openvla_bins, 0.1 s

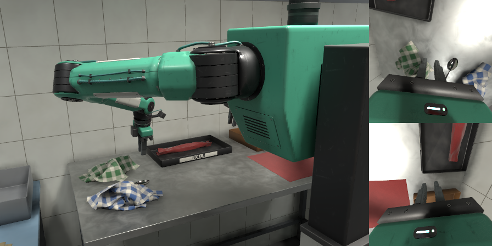R 231 -2 1511, -10 88 46, -59 -43 69, 20. L -174 113 1286, -7 89 45, 44 43 -79, 20. Base. Camera 567, -3 -96 -27

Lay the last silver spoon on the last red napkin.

135 126 123 122 123 122 46 122 133 115 123 130 126 46 128 128 128
